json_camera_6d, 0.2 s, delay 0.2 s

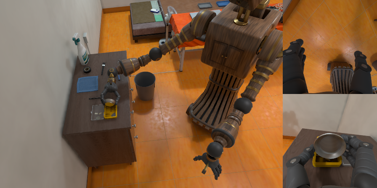R -213 55 1332, -2 89 -45, -98 -10 -16, 67, tips 0 -44 145, 23 34 147, 0 40 147, -23 34 147. L 385 430 1173, 7 65 76, -76 -46 45, 126, tips 0 76 145, 23 -74 147, 0 -74 147, -23 -74 147. Camera 1831, -6 -65 -76
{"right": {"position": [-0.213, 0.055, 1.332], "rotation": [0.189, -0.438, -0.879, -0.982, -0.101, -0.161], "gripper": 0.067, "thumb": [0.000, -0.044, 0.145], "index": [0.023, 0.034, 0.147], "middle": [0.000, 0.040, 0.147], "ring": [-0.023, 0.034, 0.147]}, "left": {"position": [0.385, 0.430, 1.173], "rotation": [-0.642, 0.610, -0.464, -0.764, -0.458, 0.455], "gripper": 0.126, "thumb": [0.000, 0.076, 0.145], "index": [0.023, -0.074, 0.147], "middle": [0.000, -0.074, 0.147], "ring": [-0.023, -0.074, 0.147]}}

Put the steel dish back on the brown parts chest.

{"right": {"position": [-0.217, 0.029, 1.343], "rotation": [0.215, -0.084, -0.973, -0.975, 0.040, -0.219], "gripper": 0.051, "thumb": [0.000, -0.032, 0.144], "index": [0.023, 0.029, 0.146], "middle": [0.000, 0.029, 0.146], "ring": [-0.023, 0.029, 0.146]}, "left": {"position": [0.385, 0.430, 1.173], "rotation": [-0.642, 0.610, -0.464, -0.764, -0.458, 0.455], "gripper": 0.126, "thumb": [0.000, 0.076, 0.145], "index": [0.023, -0.074, 0.147], "middle": [0.000, -0.074, 0.147], "ring": [-0.023, -0.074, 0.147]}}
